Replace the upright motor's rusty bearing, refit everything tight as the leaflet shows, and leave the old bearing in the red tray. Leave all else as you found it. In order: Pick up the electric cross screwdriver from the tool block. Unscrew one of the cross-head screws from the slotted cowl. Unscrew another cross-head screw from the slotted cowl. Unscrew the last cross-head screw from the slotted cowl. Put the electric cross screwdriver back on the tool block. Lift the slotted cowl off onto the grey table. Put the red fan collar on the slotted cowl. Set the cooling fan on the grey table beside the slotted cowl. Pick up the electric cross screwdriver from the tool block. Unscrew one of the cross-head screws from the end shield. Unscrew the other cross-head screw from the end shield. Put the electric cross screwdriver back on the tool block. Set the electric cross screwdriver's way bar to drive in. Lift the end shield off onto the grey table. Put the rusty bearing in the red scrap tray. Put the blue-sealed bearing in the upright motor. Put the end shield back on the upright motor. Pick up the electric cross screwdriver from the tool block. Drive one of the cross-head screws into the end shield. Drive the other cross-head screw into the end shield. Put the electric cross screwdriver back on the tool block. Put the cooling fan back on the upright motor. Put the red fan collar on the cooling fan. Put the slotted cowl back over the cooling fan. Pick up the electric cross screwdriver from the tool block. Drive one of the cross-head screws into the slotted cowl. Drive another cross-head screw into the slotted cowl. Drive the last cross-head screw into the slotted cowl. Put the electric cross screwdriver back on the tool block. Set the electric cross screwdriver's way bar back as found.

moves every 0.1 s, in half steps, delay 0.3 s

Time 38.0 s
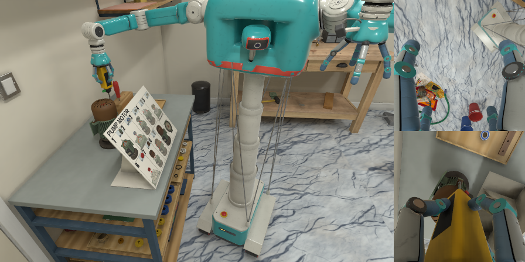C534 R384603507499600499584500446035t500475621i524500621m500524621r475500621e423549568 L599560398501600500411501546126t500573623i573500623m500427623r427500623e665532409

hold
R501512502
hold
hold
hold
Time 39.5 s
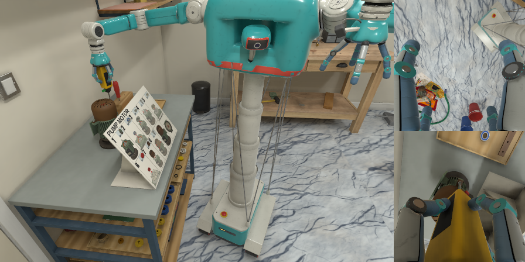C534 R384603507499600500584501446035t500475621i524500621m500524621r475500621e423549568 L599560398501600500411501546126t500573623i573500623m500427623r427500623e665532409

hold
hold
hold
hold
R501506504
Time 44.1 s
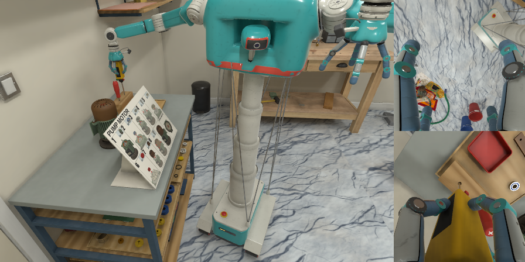C534 R374624588500600500489500401035t500475622i524500621m500524621r475500622e445557598 L599560398501600500411501546126t500573623i573500623m500427623r427500623e665532409

R502548499t500519491i473499486m500474486r528499485
R502538499t500507498i490500497m500490497r510500497
R502522499t500499500i501500500m500501500r499500500
R501506502t500498500i502500500m500502500r498500500
Rt500497499i502500499m500503499r497500499
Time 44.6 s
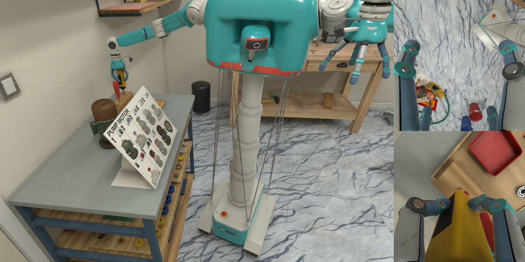C534 R374637588500600500489500401036t500475622i524500622m500524621r475500622e444564594 L599560398501600500411501546126t500573623i573500623m500427623r427500623e665532409

R500496500t500497500i503500500m500503500r497500500
Rt500492500i509500500m500509500r492500500
Rt500493501i508500501m500509501r492500501
Ri507500501
Rm500504501r496500501
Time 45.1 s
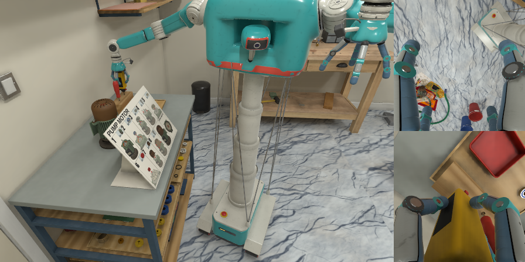C534 R374639588500600500489500401044t500470622i528500622m500528622r471500622e444566593 L599560398501600500411501546126t500573623i573500623m500427623r427500623e665532409

hold
Rt500499500
Ri501500500
hold
hold
hold
R501500502
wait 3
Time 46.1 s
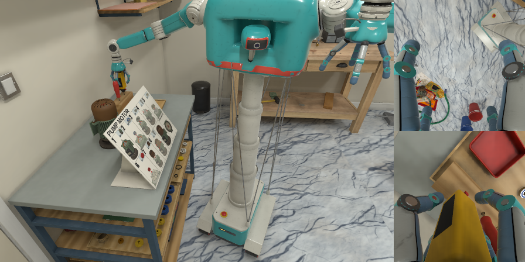C534 R374639588500600500489500401059t500463623i537500623m500536623r464500623e444566593 L599560398501600500411501546126t500573623i573500623m500427623r427500623e665532409

R500488500
R500474500498498501500
R500452500
R503434501
R503418501e505450526
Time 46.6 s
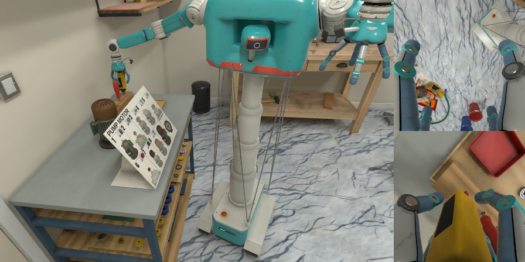C534 R374637588500600500489500401059t500463623i537500623m500536623r464500623e444566593 L599560398501600500411501546126t500573623i573500623m500427623r427500623e665532409

R502410499
R500418496
R501434491t500495500i505500500m500505500r495500500
R502460471500502500500t500487500i513500500m500513500r487500500
R504482449500504500500t500479500i521500500m500521500r479500500
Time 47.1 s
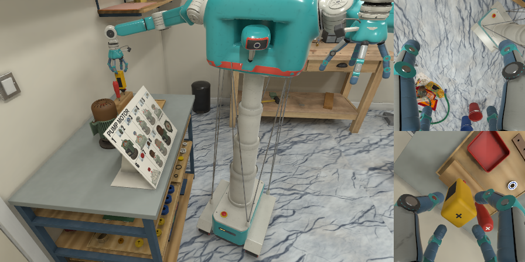C534 R374618588500600500490500401059t500463623i537500623m500536623r464500623e445555599 L599560398501600500411501546126t500573623i573500623m500427623r427500623e665532409

R508496429500504500500t500476500i526500500m500526500r474500500
R508502414500504500500t500481501i522500500m500522500r478500500
R508504407500504500500r486500499
R508502407500504500500t500493500
R508502407498504501500
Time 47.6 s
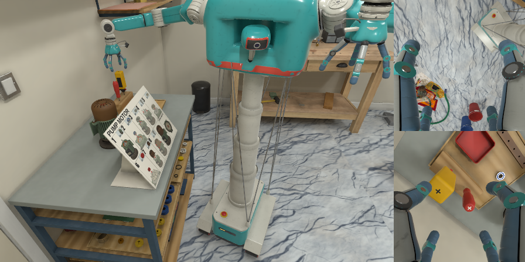C534 R375611575500600500487500401105t500440623i559500624m500559624r441500624e444551599 L599560398501600500411501546126t500573623i573500623m500427623r427500623e665532409

R507504405497504499500
R508504407497506499500t500500499
R508502407t500501500
R508502407500504500500
R507502405500504500500
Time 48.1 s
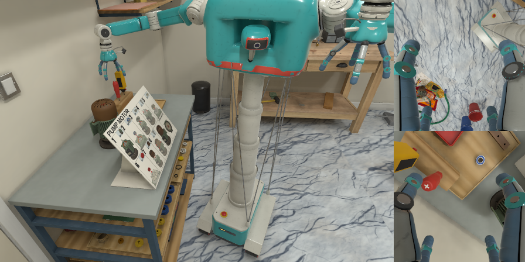C534 R377613550500600500483500401124t500431623i569500623m500568623r432500623e438553592 L599560398501600500411501546126t500573623i573500623m500427623r427500623e665532409

R507504405498504501500
R509504409498504501500
R509504409500506500500
R508502407500506500500
R508502407497504499500
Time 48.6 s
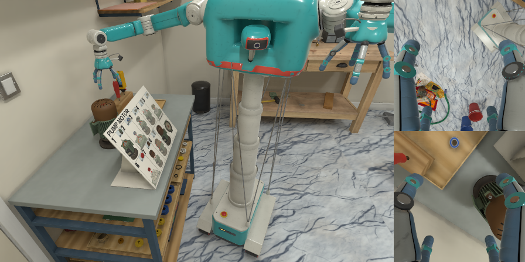C534 R378614524499600500479500402123t500432623i569500623m500568623r432500623e430557578 L599560398501600500411501546126t500573623i573500623m500427623r427500623e665532409

R509504409497504499500
R508504418500504500500
R506504431500504500500
R505510456
R502514478
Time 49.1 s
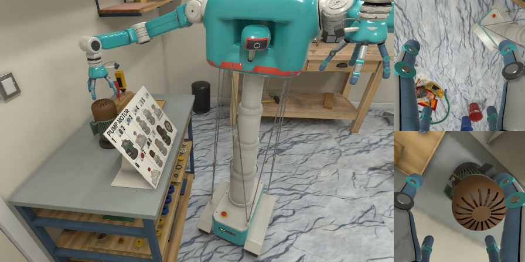C534 R380616499500600500474500403123t500432623i569500623m500568623r432500623e424563560 L599560398501600500411501546126t500573623i573500623m500427623r427500623e665532409

R502508495
hold
R501498502
hold
R501500502
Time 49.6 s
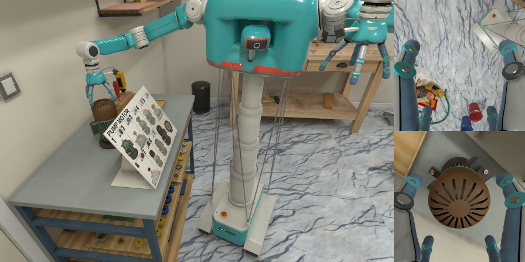C534 R381618490500600500473500404123t500432623i569500623m500568623r432500623e423567550 L599560398501600500411501546126t500573623i573500623m500427623r427500623e665532409

R499512503
R498526501
R500540500
R500550500t500504500i496500500m500496500r505500500
R501546502t500512500i488500500m500489500r512500500
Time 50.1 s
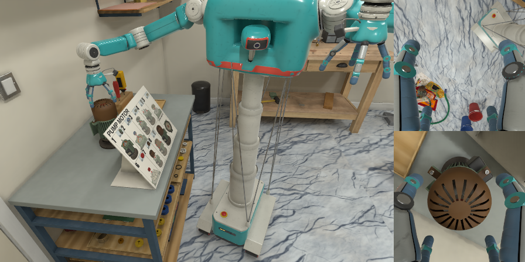C534 R381620491500600500473500404123t500432623i569500623m500568623r432500623e423567550 L599560398501600500411501546126t500573623i573500623m500427623r427500623e665532409

R500534500m500489500r512500500
R500516500t500509500i490500500m500490500r505500500
Rt500504501i493500501m500494501r507500501
Rt500513502i474500501m500475501r526500500
Rt500526500i457500495m500457495r545500494
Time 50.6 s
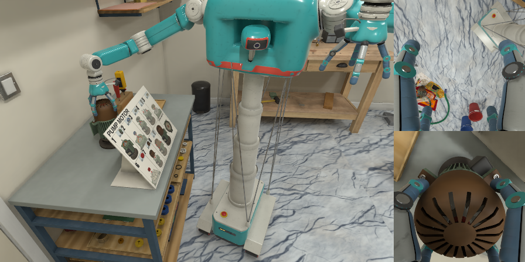C534 R381632490500600500473500404107t500440623i561500623m500560623r440500623e425572548 L599560398501600500411501546126t500573623i573500623m500427623r427500623e665532409

Rt500532499i451500492m500452492r550500491
Rr549500491
hold
R501502502
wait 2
R501492502
R501482502
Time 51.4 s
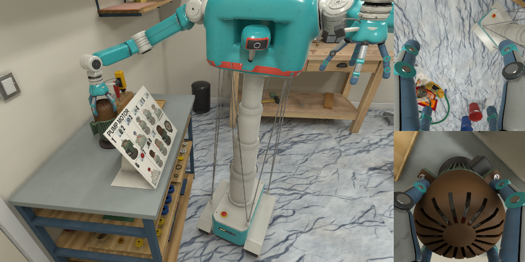C534 R381631490500600500473500404103t500441624i559500623m500558624r442500623e425572548 L599560398501600500411501546126t500573623i573500623m500427623r427500623e665532409

R501464502498500501500
R501448502t500530498i452499492m500454492r547499491
R501426502
R501414502i453499493m500454493r547499492
R503418507
R508432521
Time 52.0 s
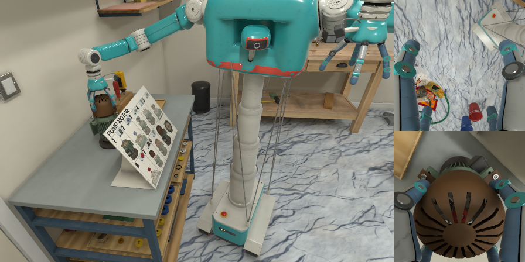C534 R381624490500600500473500404103t500441624i559500623m500558624r442500623e424569549 L599560398501600500411501546126t500573623i573500623m500427623r427500623e665532409

R515460550t500529499i453499493m500455493r546499492
R521484580i454499493r546499492
R528496598t500528499i454499493r546499492
R531498606i454499493r546499492
R532498608i454498493r546499492
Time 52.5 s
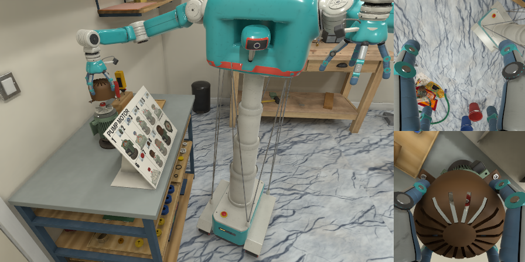C534 R383608498500600499473499404103t500441624i559500623m500558624r442500623e422561557 L599560398501600500411501546126t500573623i573500623m500427623r427500623e665532409

R534502607i454498493r546498492
R543510603i454498493r546498492
R554516597i454498493r546498492
R564526581503500501500i454498493r545498492
R578538565i454498493r545498492
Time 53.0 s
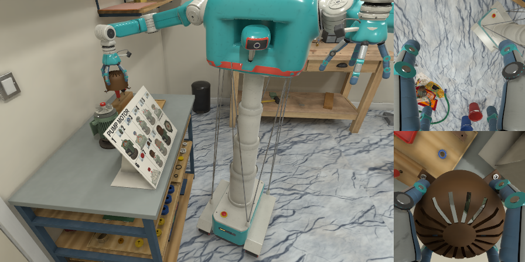C534 R392609526500600499473499404103t500441624i559500623m500558624r442500623e432555583 L599560398501600500411501546126t500573623i573500623m500427623r427500623e665532409

R586546541i454498493r545498492
R592552523i454498493r545498492
R594556512i454498493r545498492
R595558507i454498493r545498492
R594556505i454498493m501456493r545498492
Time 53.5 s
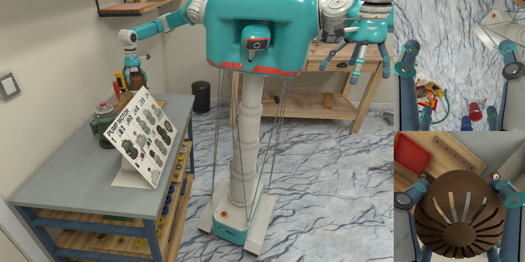C534 R412619543499600500474500404103t500441624i559500623m500558624r442500623e451559603 L599560398501600500411501546126t500573623i573500623m500427623r427500623e665532409

R591556504i454498493r545498492
R587564504i454498493r545498492
R578574503i454497493r545498492
R563586504499502498500i454497493r545497492
R544594503i454497493r545497492
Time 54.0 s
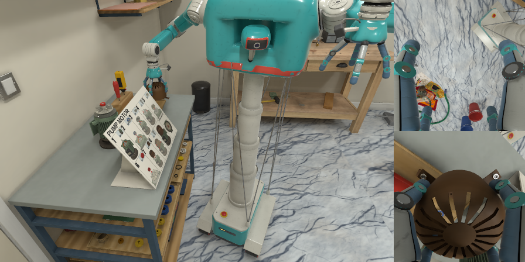C534 R437636544499600500474500404103t500441624i559500623m500558624r442500623e465566609 L599560398501600500411501546126t500573623i573500623m500427623r427500623e665532409

R524592502i454497493r545497492e533550481
R511582500i454497493r545497492
R504560500i454497493r545497492
R501536502i454497493r545497493
R501518502i454497493r545497493
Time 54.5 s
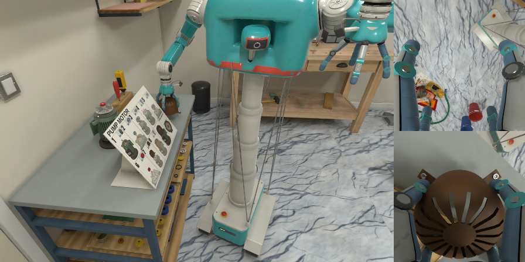C534 R450661545500600500473500404103t500441624i559500623m500558624r442500623e477578607 L599560398501600500411501546126t500573623i573500623m500427623r427500623e665532409

R500514500t500520501i465498498m501466498r535498497
R500512500t500507501i488499501m500488501r512499501
R500510500t500499500i501500500m500501500r499500500
R500504500t500498500i502500500m500502500r498500500
Rt500497500i503500500m500503500r497500500
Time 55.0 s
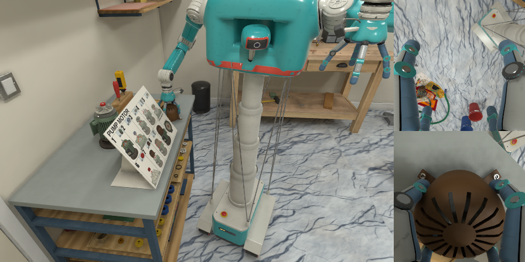C534 R450670545500600500473500404104t500441624i559500624m500558624r442500623e478583604 L599560398501600500411501546126t500573623i573500623m500427623r427500623e665532409

Rt500497500i504500500m500504500r497500500
Rt500492499i508500500m500508500r492500500
Rt500494499i506500500m500506500
Rm500504500
hold
R501496502
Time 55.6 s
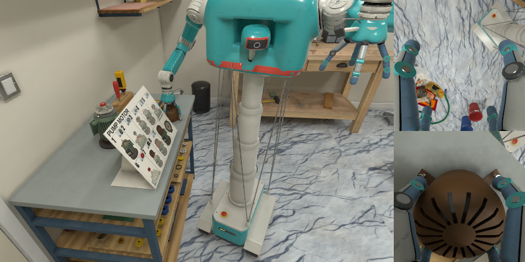C534 R450671545500600500473500404116t500435624i565500623m500564624r436500623e478584603 L599560398501600500411501546126t500573623i573500623m500427623r427500623e665532409

R501490502
R500478500
R500462500
R501446502
R498432501
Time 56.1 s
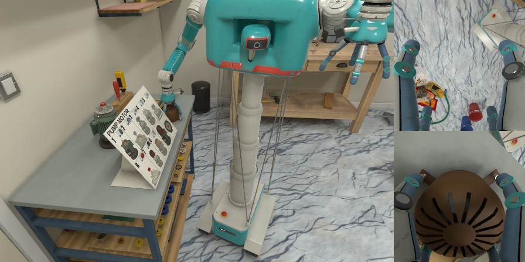C534 R450670545500600500473500404124t500431623i569500623m500568623r431500623e478583604 L599560398501600500411501546126t500573623i573500623m500427623r427500623e665532409

R496426500500498500500t500508500i494500500m500494500r507500500
R487424499500494500500t500513500i488500500m500489500r512500500
R474428499500492500500t500512500m500489500r512500500
R461434500500490500500t500508500i489500500m500490500r511500500
R450442497500488500500t500505500i489500500m500490500r512500500
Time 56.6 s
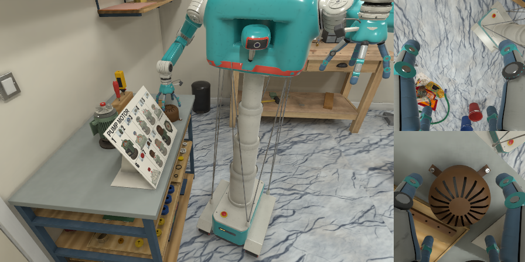C534 R450655545500600500474500404122t500432623i568500623m500567624r432500623e476576608 L599560398501600500411501546126t500573623i573500623m500427623r427500623e665532409

R439450497500484500500t500504500i489500500m500489500r512500500e458470496
R435456497500482500500t500505500i489500500m500490500r512500500e459474492
R431460498500482500500t500506500i489500500m500489500r512500500
R430464496500482500500t500508500i488500500m500489500r512500500
R430466496500482500500t500508500i488500500m500488500r512500500
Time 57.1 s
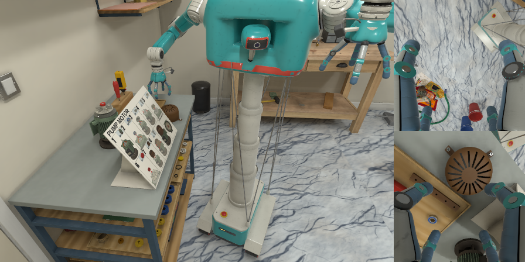C534 R438639545500600500484500401091t500447623i550500623m500551624r451500623e466566609 L599560398501600500411501546126t500573623i573500623m500427623r427500623e665532409

R430466496500482500500t500508500i488500500m500488500r512500500
R430466496500482500500t500511500i487500500m500487500r511500500
R431466492501482502500t500512500i494500500m500494500r505500500
R430468485501480502500t500512500i494500500m500493500r505500500
R433470474500480500500i497500499m500496499r503500499
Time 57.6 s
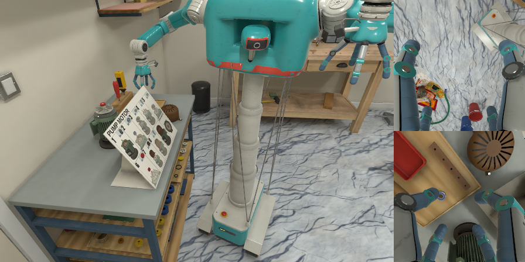C534 R419629544500600499501499400065t500457623i534500624m500535624r467500623e454558605 L599560398501600500411501546126t500573623i573500623m500427623r427500623e665532409

R437474464500478500500t500509497i483500494m500483494r516500494
R442476453501478502500t500505500i499500500m500498500r501500500
R452482445501478502500t500507498i490500497m500490497r509500497
R459486436500478500500t500498501i507500502m500506502r493500502
R468490431500480500500t500499501r495500502
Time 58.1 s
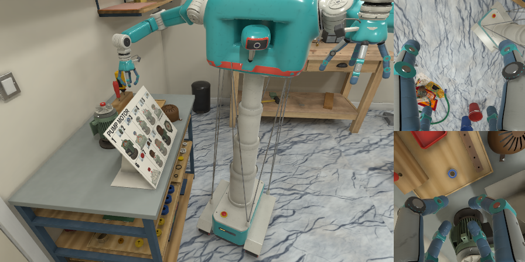C534 R400621538500600499520499402038t500472623i524500622m500524623r477500622e442554596 L599560398501600500411501546126t500573623i573500623m500427623r427500623e665532409

R473494427500482500500m500507502
R477498427500482500500
R478496425500482500500
R480498424498482501500
R481498426498482501500
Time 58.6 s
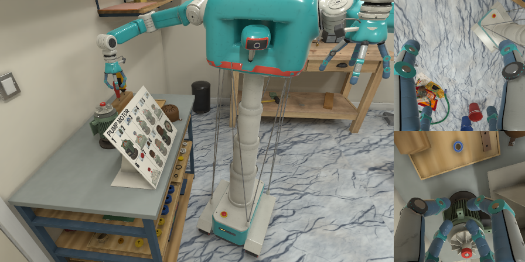C534 R389618520500600500538500408036t500474623i524500622m500523623r476500623e430554580 L599560398501600500411501546126t500573623i573500623m500427623r427500623e665532409

R482498428500482500500
R482498434501484502500
R485500444499486503500
R489504459498490501500
R493508477
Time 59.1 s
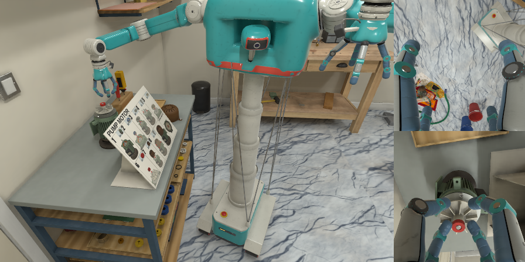C534 R383618500500600500554500416037t500475623i525500623m500525623r475500623e423560561 L599560398501600500411501546126t500573623i573500623m500427623r427500623e665532409

R499508492
R502504499
R501500502
hold
hold
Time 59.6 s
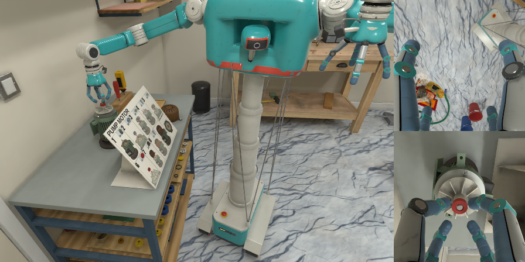C534 R381620490500600500560500420037t500475623i525500623m500525623r475500623e422563551 L599560398501600500411501546126t500573623i573500623m500427623r427500623e665532409

R501508502500498500500
R501516502502498499500t500505500i497500501m500495500r505500500
R501522502i490500501
R500518500t500505500m500494500r506500500
R501510502t500505500i494500500m500494500r506500500
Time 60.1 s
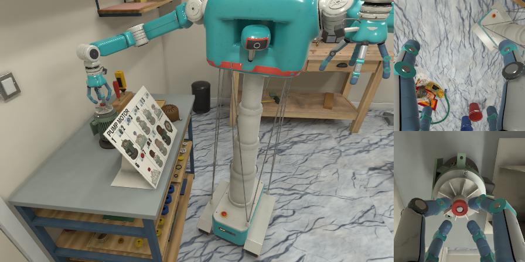C534 R381622490500600500560500420037t500475623i525500623m500525623r475500623e422564551 L599560398501600500411501546126t500573623i573500623m500427623r427500623e665532409

R501502502i498500499m500496500r503500500
Rt500506497i490500495m500491496r509500496
Rt500511494i481500490m500484491r517500491
Rt500505497i489500495m500491495r509500495
Rt500505497i487500493m500490494r511500494
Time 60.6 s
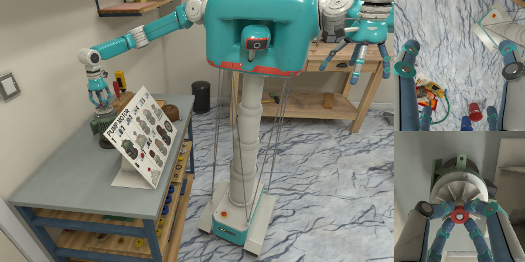C534 R381625490500600500560500420023t500482623i518500624m500518624r482500624e423566549 L599560398501600500411501546126t500573623i573500623m500427623r427500623e665532409

R501494502t500509495i482500490m500484491r516500491
R501488502t500511494i480500488m500482490r518500489
R501476502t500513493i478500486m500480488r521500487
R501462504t500515492i475500484m500477486r524500485
R503462514t500515491i474500483
R510474537t500513493i477500486m500480488r521500488
